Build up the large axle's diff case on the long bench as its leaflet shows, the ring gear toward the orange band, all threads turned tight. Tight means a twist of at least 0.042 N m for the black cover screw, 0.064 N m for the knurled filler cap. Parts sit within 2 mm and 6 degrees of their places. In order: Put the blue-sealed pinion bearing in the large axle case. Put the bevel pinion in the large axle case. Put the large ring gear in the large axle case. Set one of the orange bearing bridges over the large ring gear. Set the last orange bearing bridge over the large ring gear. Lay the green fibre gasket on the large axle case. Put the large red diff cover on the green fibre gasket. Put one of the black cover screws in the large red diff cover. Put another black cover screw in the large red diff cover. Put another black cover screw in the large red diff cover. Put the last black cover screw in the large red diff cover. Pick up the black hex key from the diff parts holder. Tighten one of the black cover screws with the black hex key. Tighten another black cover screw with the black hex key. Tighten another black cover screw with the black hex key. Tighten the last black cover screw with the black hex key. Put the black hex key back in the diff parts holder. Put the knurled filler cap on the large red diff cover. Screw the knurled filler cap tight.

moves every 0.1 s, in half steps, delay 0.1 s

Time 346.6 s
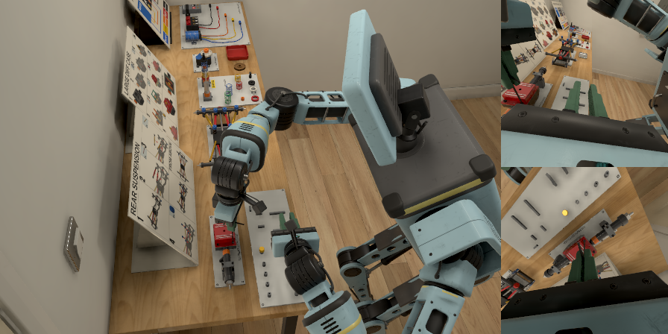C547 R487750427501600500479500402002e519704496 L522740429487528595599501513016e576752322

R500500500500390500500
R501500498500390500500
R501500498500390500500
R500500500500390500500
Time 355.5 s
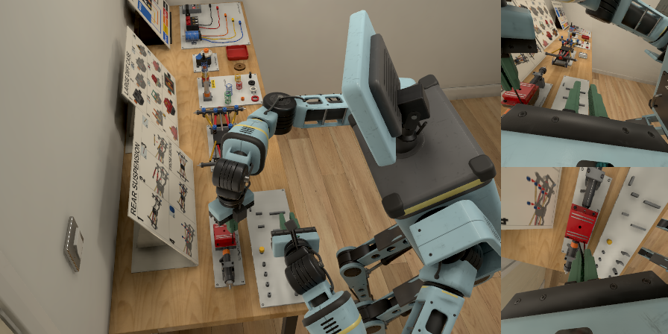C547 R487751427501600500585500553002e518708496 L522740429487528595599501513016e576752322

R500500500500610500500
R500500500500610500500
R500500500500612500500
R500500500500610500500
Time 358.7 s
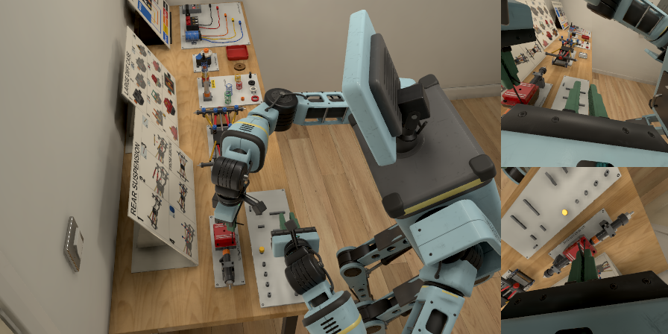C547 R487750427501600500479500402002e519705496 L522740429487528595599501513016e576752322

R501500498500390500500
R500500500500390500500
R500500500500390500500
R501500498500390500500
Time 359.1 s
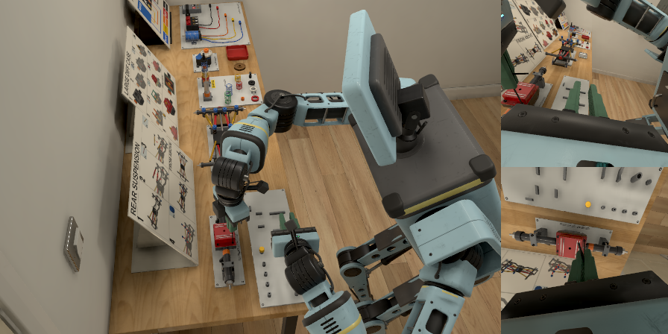C547 R487750427501600500559499419002e519706496 L522740429487528595599501513016e576752322

R503500499500390500500
R502500501500390500500
R500500500500390500500
R500500500500390500500
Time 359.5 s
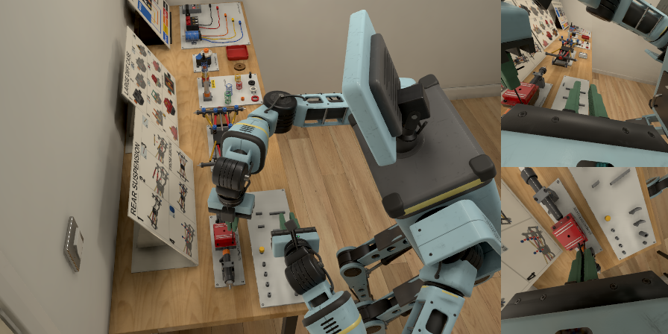C547 R487750427501600499599499489002e518707496 L522740429487528595599501513016e576752322

R500500500500390500500
R500500500500390500500
R502500501500390500500
R502500501500392500500
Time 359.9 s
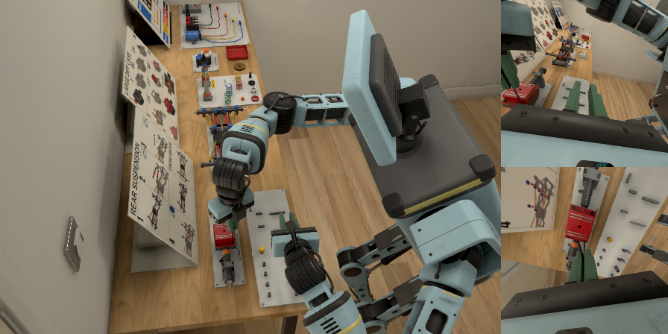C547 R487750427501600499575500566002e518708496 L522740429487528595599501513016e576752322

R499500502502390501500
R499500502502388501500
R500500500500390500500
R500500500501392498500
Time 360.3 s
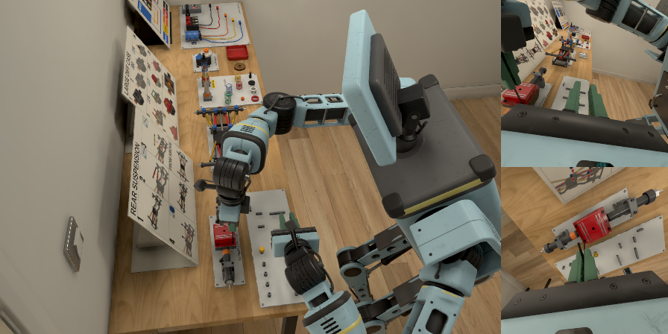C547 R488750427501600500501500600002e518708496 L522740429487528595599501513016e576752322

R500502500500398500500
R500508500500436500500
R500512500500484500500
R500508500500542500500
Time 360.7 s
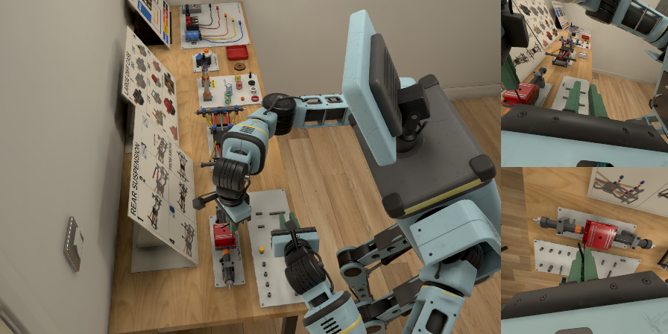C547 R487751427501600500446501584002e518709497 L522740429487528595599501513016e576752322

R500504500500588500500
R500502500500608500500
R501502498500612500500
R501502498500612500500
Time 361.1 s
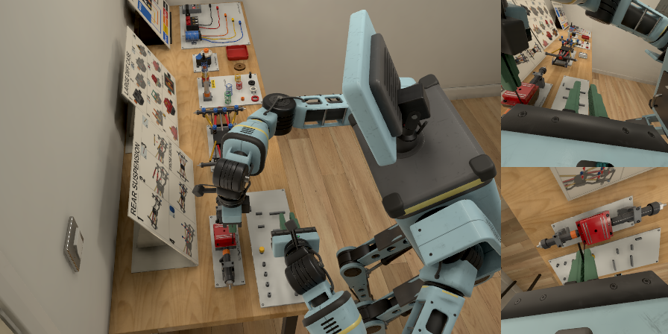C547 R487751427501600500506500600002e518709496 L522740429487528595599501513016e576752322

R500502500500612500500
R500502500498610499500
R500502500498610499500e499492502
R500500500500610500500
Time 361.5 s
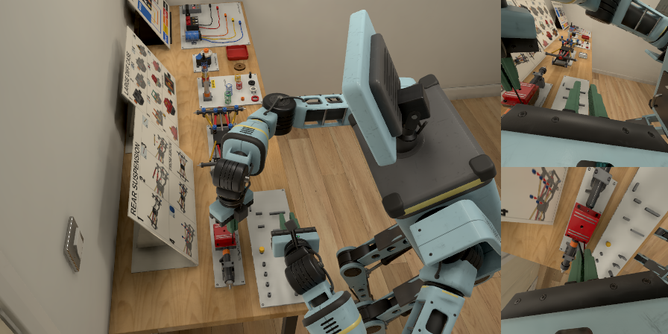C547 R487751427501600499578500562002e518709496 L522740429487528595599501513016e576752322

R500500500500610500500
R500500500500608500500
R498500499500610500500
R498500499500610500500
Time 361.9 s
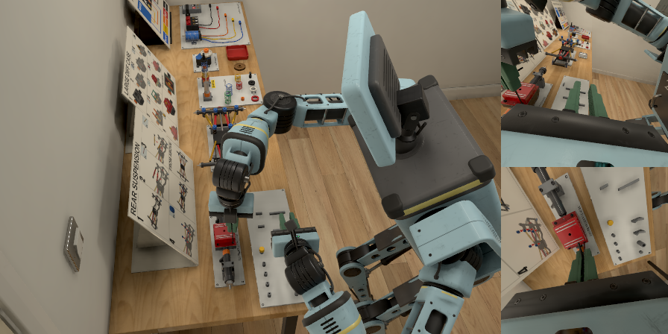C547 R487751427501600500599499484002e518708497 L522740429487528595599501513016e576753322

R500500500500610500500
R500500500500610500500
R500500500500610500500
R500500500500610500500
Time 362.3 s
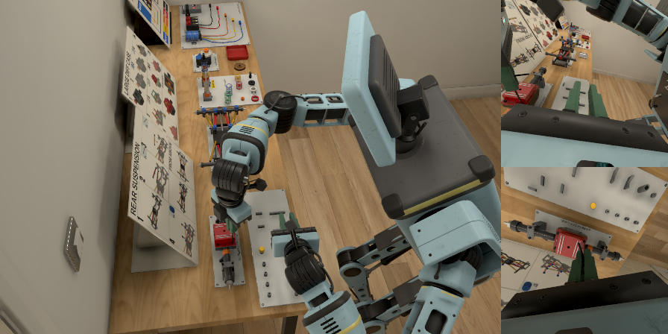C547 R487751427501600500554499416002e518707496 L522740429487528595599501513016e576753322

R500500500500610500500
R499500502500612500500
R499500502500610500500
R499500502500610500500
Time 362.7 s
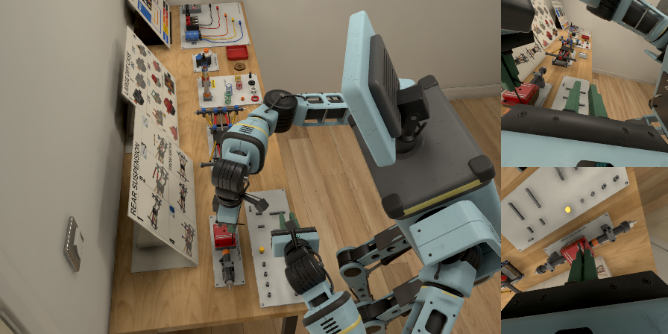C547 R487751427501600500474500403002e519706496 L522740429487528595599501513016e576753322

R500500500500610500500
R502500501500610500500
R502500501502610501500
R502500501500610500500
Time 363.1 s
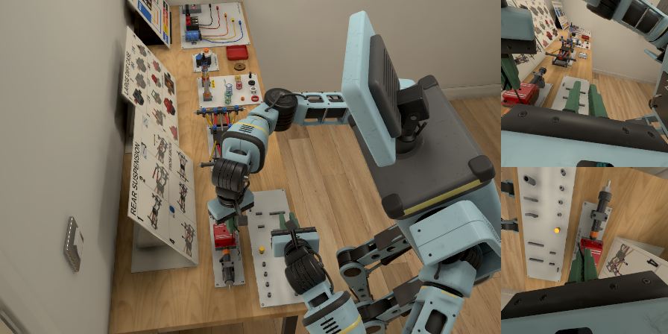C547 R487751427501600499411501454002e519705497 L522740429487528595599501513016e576753322

R500500500500602500500e502490501
R500500500500564500500
R500500500500522500500
hold
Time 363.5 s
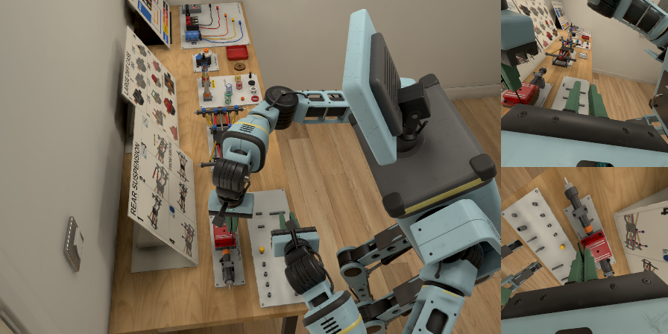C547 R487751427501600500401501511002e519704497 L522740429487528595599501513016e576752322

hold
R500496500
R500492500500494500500
R500490500500456500500
R500492500500412500500
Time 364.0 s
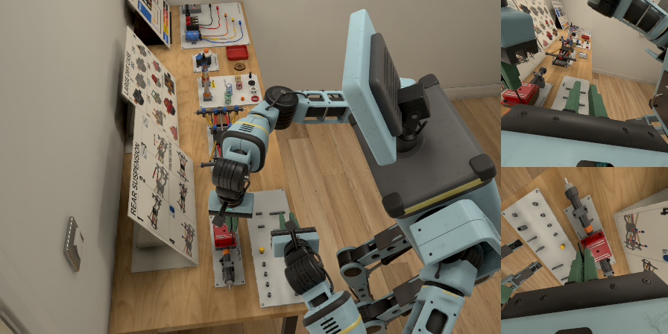C547 R487751427501600499400501506002e519704497 L522740429487528595599501513016e576752322

R500498500500392500500
R498502499500390500500
R498502499502390501500
R500500500502390501500
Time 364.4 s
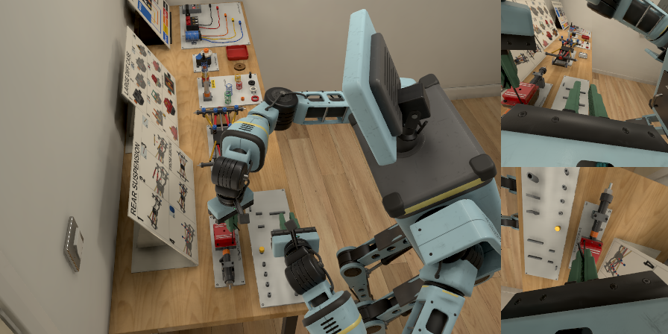C547 R487750427501600499426500433002e519705497 L522740429487528595599501513016e576752322

R501500498500390500500
R501500498500392500500
R500500500500390500500
R500500500500390500500
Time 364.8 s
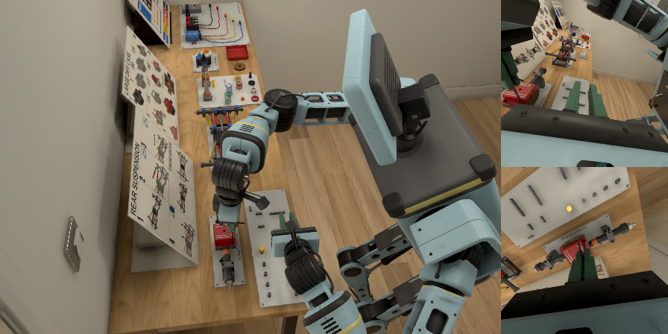C547 R487750427501600500500500400002e519706496 L522740429487528595599501513016e576752322

R500500500500390500500
R501500498500390500500
R501500498500390500500
R500500500500390500500
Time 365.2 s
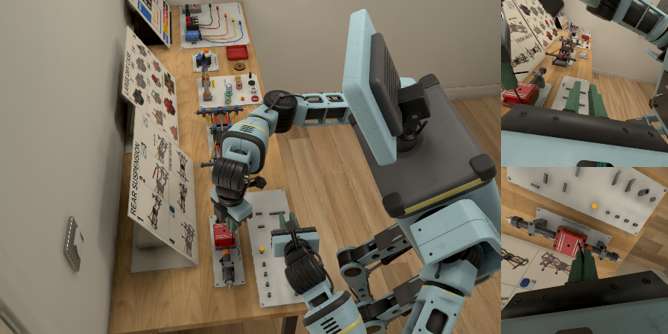C547 R487750427501600500574499433002e519706496 L522740429487528595599501513016e576752322

R502500501500390500500
R502500501500390500500
R500500500500390500500
R500500500500390500500
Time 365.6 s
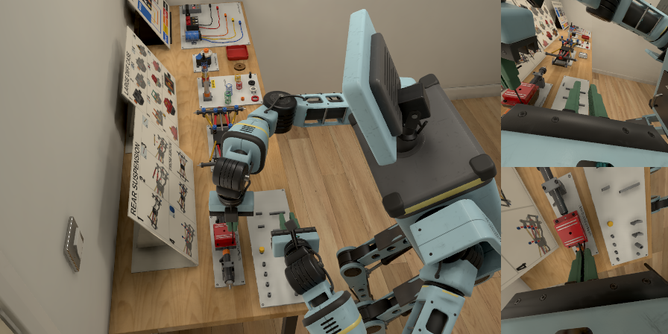C547 R487750427501600499600499510002e518707496 L522740429487528595599501513016e576752322

R500500500501390498500
R500500500501390498500
R502500501500392500500
R502500501500390500500
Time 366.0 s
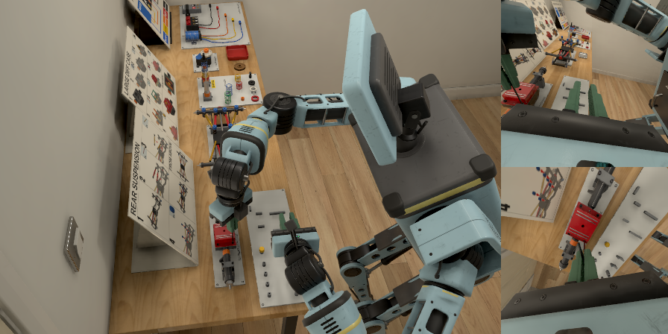C547 R487750427501600499560500580002e518708496 L522740429487528595599501513016e576752322

R499500502500390500500
R500500500500390500500
R500500500500390500500
R500502500500396500500
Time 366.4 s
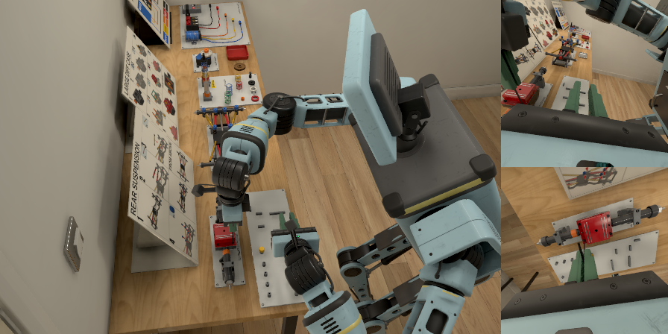C547 R488750427501600500481501598002e518708496 L522740429487528595599501513016e576752322

R500506500500436500500
R500510500500486500500
R500508500500542500500
R500508500500588500500
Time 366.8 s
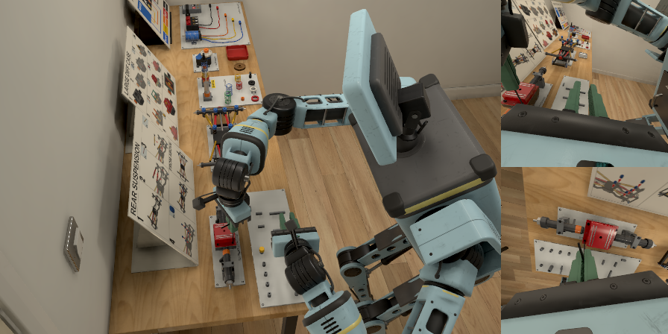C547 R488751427501600499450501587002e518709496 L522740429487528595599501513016e576752322

R500508500500608500500
R500508500500612500500
R500508500500612500500
R500506500501612498500
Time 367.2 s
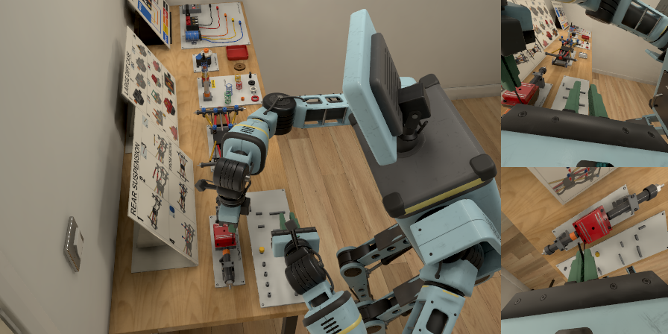C547 R488751427500600499526501597002e518709497 L522740429487528595599501513016e576752322

R500506500501612498500
R500506500501612498500
R500506500500612500500
R500506500500612500500
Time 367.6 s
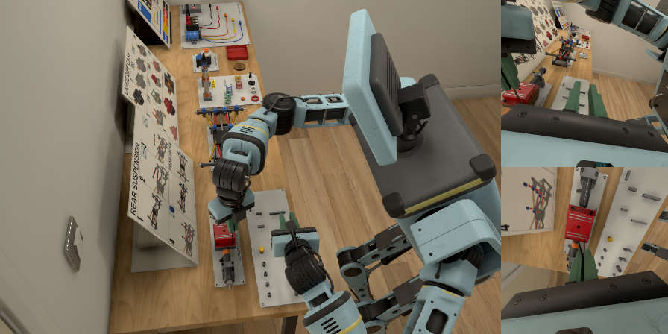C547 R487751427501600499589500546002e518709496 L522740429487528595599501513016e576752322

R500506500501612498500
R499506502501612498500e501492498
R500506500501612498500
R499506502500612500500
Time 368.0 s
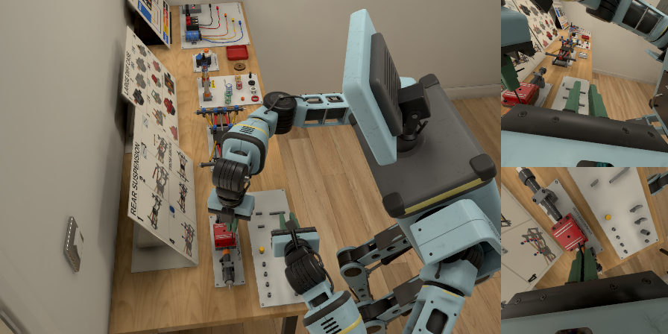C547 R487751427501600500594499466002e518708496 L522740429487528595599501513016e576752322

R500506500500612500500
R500506500500612500500
R500506500501612498500
R502506501500610500500
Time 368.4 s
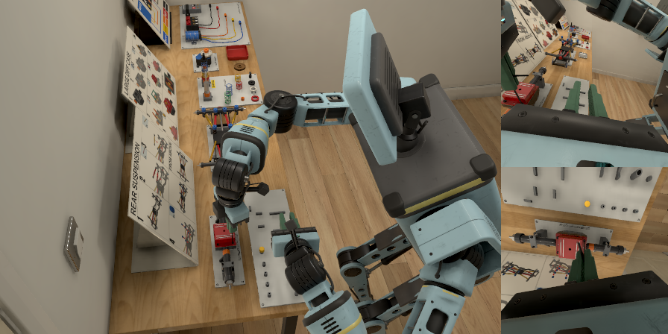C547 R487751427500600500538500407002e518707496 L522740429487528595599501513016e576752322

R502506501500612500500
R502506501498612499500
R500506500499612497500
R500506500499612497500
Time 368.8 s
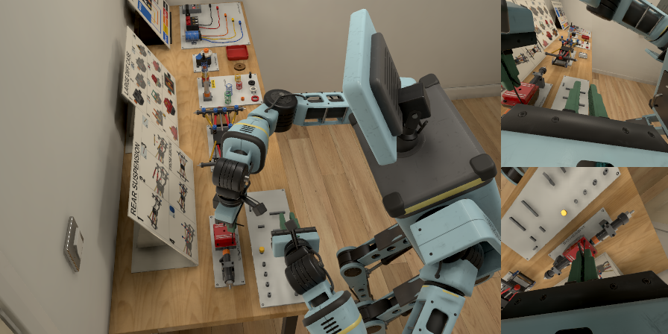C547 R487751427500600500457500410002e518706497 L522740429487528595599501513016e576752322

R502506501500612500500
R502506501500608500500
R500506500500590500500
R500506500501570498500
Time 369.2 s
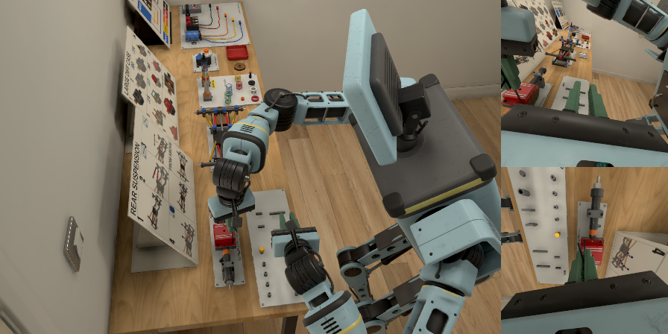C547 R487751427501600499405500467002e518706497 L522740429487528595599501513016e576752322

R500506500500562500500
R500506500500556500500e501492503 Le498500499
R500506500500534500500
hold
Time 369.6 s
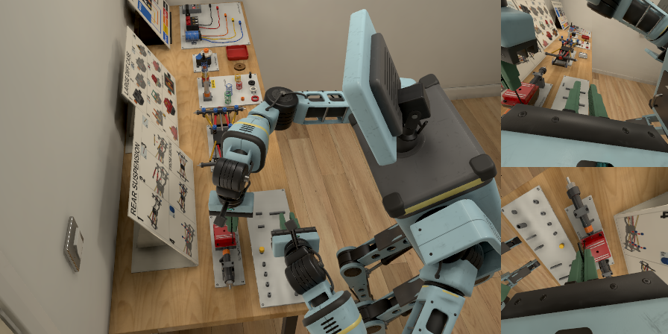C547 R487751427501600499400501509002e519704497 L522740429487528595599501513016e576752322

R500506500501504498500
hold
hold
R500500500
R500494500500494500500
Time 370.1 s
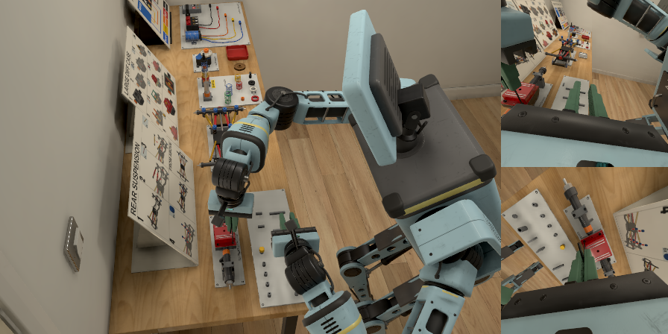C547 R487751427501600500401501511002e519704497 L522740429487528595599501513016e576752322

R500494500500456500500
R500498500500416500500
R500500500500396500500
R500500500500392500500
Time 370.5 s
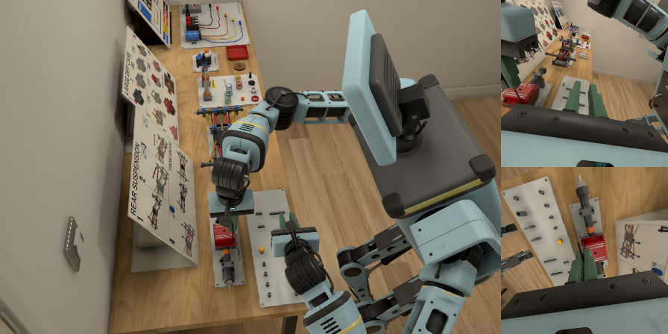C547 R487750427501600500402501479002e519704497 L522740429487528595599501513016e576752322

R498500499500392500500
R498500499500400500500
R500506500500438500500
R500512500500482500500
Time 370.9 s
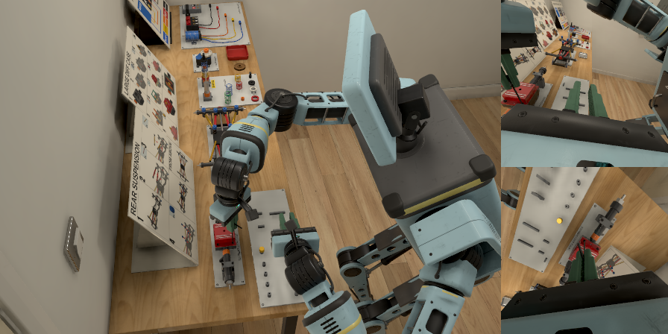C547 R487750427501600500447500415002e519705496 L522740429487528595599501513016e576752322

R500510500500520500500
R500508500500544500500
R500506500500554500500
R500506500500556500500
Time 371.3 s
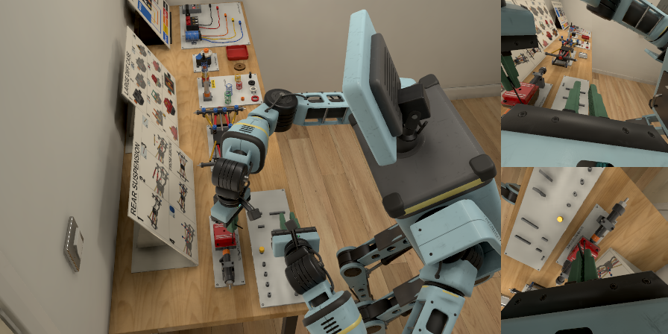C547 R487751427501600499441500419002e519706497 L522740429487528595599501513016e576752322

R500506500500556500500
R500506500500556500500
R500504500500556500500
R499502502500554500500
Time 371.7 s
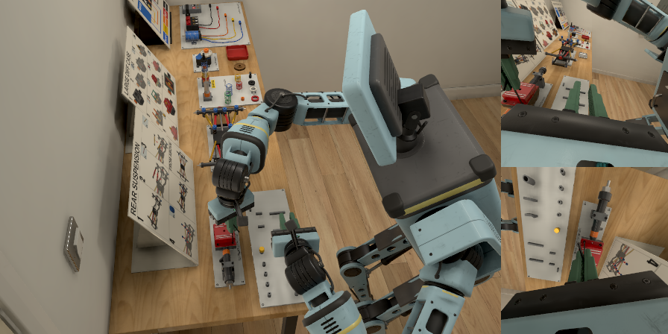C547 R487751427501600500414500449002e519706497 L522740429487528595599501513016e576752322

R499502502500556500500
R500502500500556500500
R500502500500554500500
R500502500500550500500
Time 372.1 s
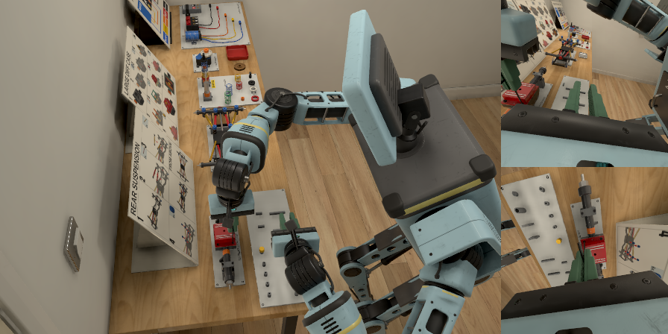C547 R487751427501600499401501488002e519705497 L522740429487528595599501513016e576752322

R500502500500532500500
R500502500500512500500
hold
hold
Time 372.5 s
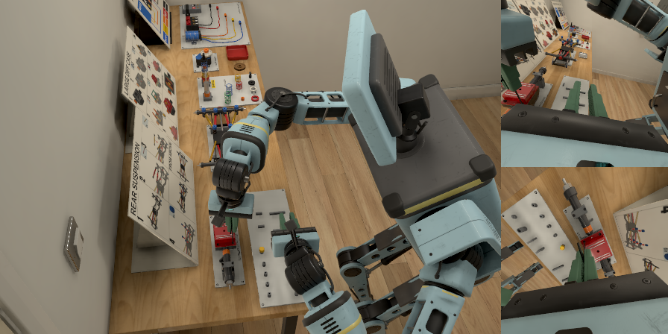C547 R487751427501600500401501512002e519705497 L522740429487528595599501513016e576752322

R500492500500496500500
R500484500501482498500
R499470502500446500500
R500456504499410502500
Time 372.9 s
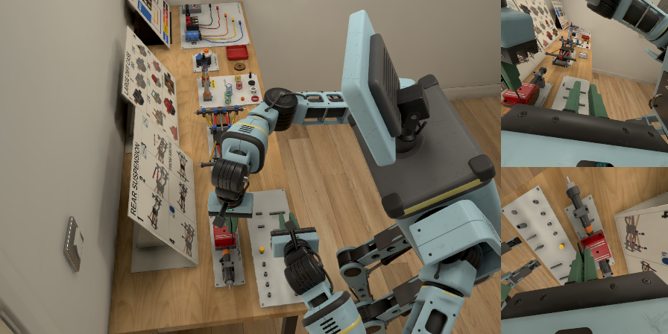C547 R487751427502600500400502501002e519705497 L522740429487528595599501513016e576752322

R509454516499394502500
R514472529503392499500
R516474545501390498500
R522476554501390498500
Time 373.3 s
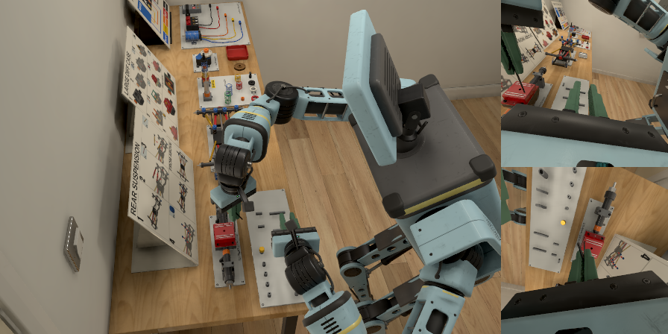C547 R489742432501600500429500430002e519702500 L522740429487528595599501513016e576752322

R525476557500390500500
R525476555500392500500e501484563
R525476557501392498500e506476565
R525476557501392498500e508480561
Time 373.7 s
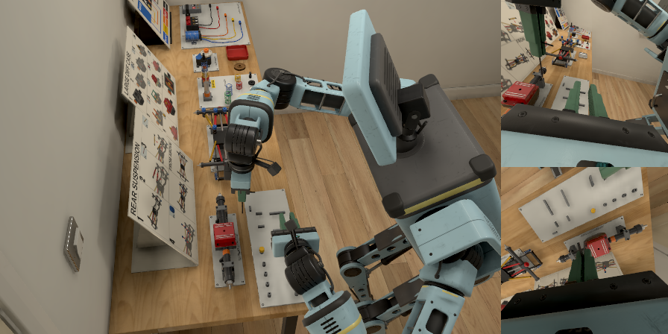C547 R495737444500600499504499400002e518700514 L522740429487528595599501513016e576752322

R526476558501390498500e510480560
R525474555500390500500e514476557 L499498504
R525474557500390500500e516476556 L491494518504506500500
R526476558501392498500e515490555 L483486538509512499500
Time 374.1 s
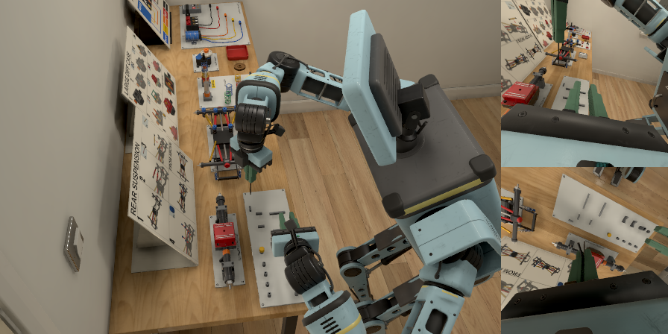C547 R500731457500600499577499436002e520695527 L522739430488528595599501513016e576752322

R526476558501392498500e512504552 L471478557513516499500
R525474557501390498500e510512549 L463472571518520498500
R525474557500390500500e511514548 L463470578520522499500
R525476557500390500500e513514548 L463470578519522501500
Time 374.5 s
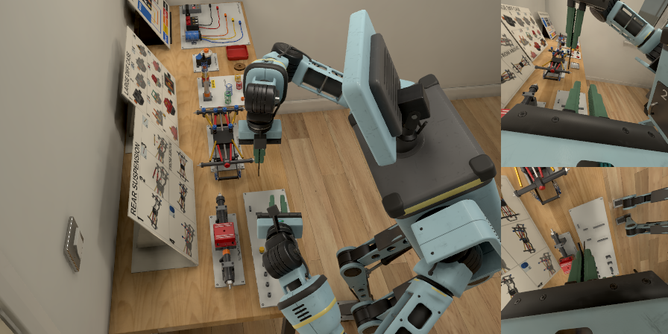C547 R506726469501600500599500513002e523694539 L516734443501517599600499499016e564757335

R521482545501390498500e508516533 L464472578518522498500
R514488529501392498500e505510519 L469474578516520498500
R506494517501394498500e514482519 L479480580513516499500
R503496510500402500500e522460520 L490484578511510500500
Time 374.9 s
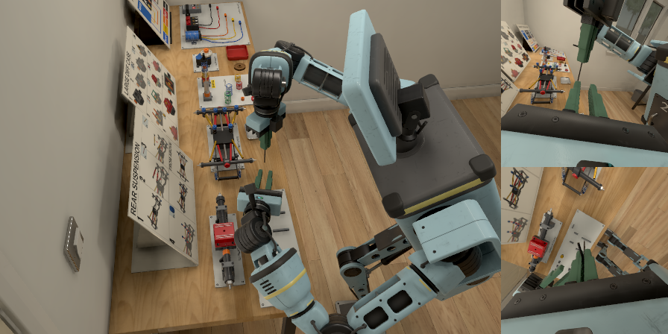C547 R510722478501600500558500582002e526697547 L508728461518504598598499482016e550760356

R502496505500438500500e520462514 L500492565
R502498501500474500500 L503496546502500501500
L501500524500500500500
L502500512
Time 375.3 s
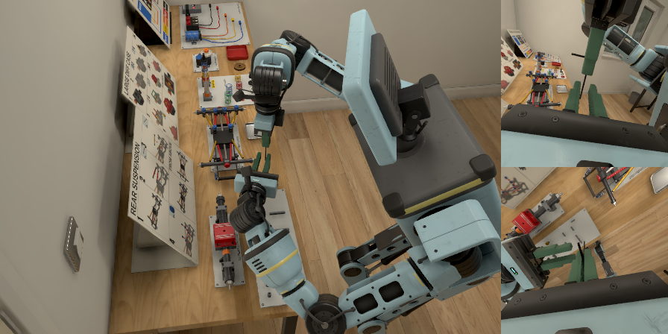C547 R510722479501600500522500597002e529691549 L509727473521500598598500479016e545760368

L501500503
hold
hold
hold
L501500507500502500500
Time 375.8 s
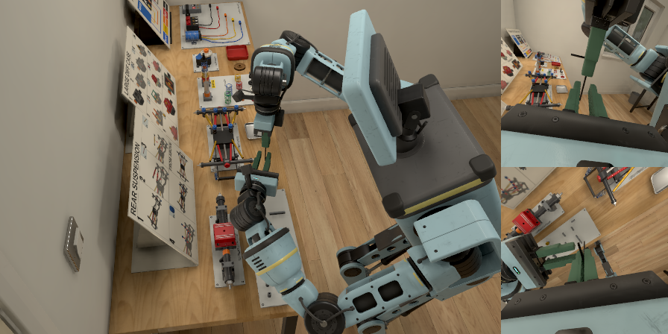C547 R510722479501600500523500597002e529691549 L509727474521500598598500479016e544760369

L502500516501504498500
L504500521
L504500521
L504500517
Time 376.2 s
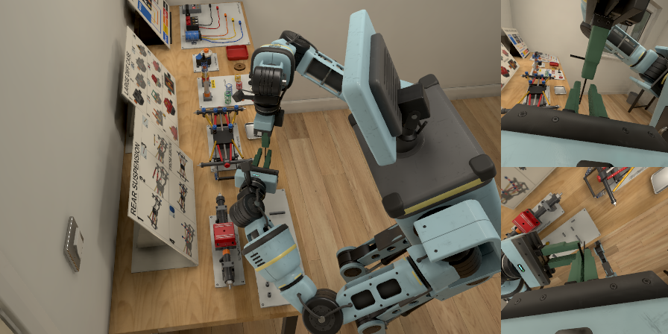C547 R510722479501600500523500597002e529691549 L509727478523500597597499477016e544760372

L502500512
hold
L501498503
hold
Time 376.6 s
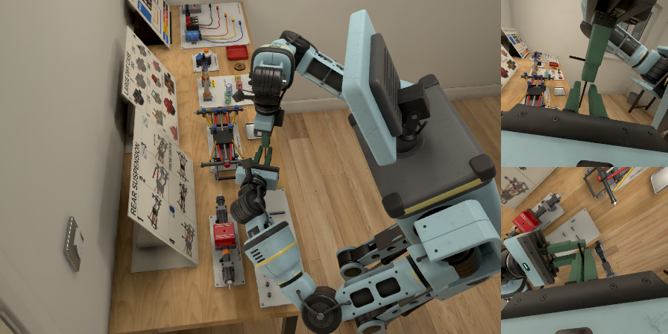C547 R510722479501600500523500597002e529691549 L510727480523500597597499477016e543759373

L500500500
L500500500500500500484
hold
L500500500
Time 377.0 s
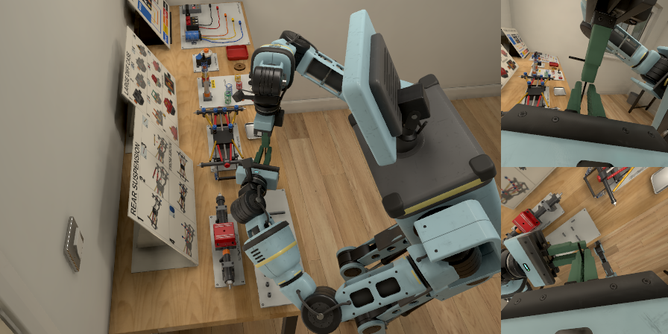C547 R510722479501600500523500597002e529691549 L510727480523500597597499477005e543759373

hold
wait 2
R500500500500500500540
R500500500500500500540
R500500500500500500540
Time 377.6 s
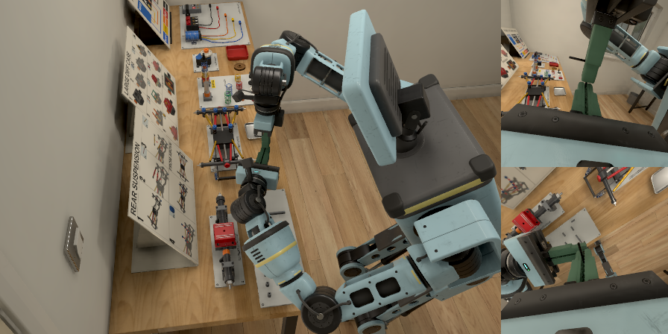C547 R510722479501600500523500597011e529691549 L510727480523500597597499477002e543759373

R500500500499500502531
Re505494504
hold
R500488500
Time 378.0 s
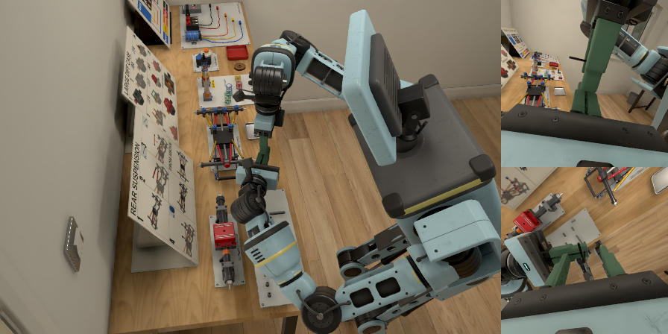C547 R510722479501600500523500597056e529690550 L510727480523500597597499477002e543759373

R500468500
R499458502
R497462507
R496472522497498503500 L499508497494498500500
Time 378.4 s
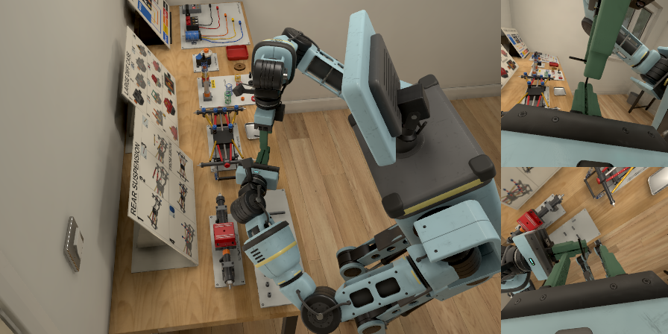C547 R510716479501600499523500597056e530688549 L510727480523500597597499477002e543759373

R492482542491498507500 L497520490480496501500
R488490562486498509500 L499532487467494502500
R486496574482498512500e543526582 L499546480454492503500
R484500582481498514500e552530585 L497554475445492502500
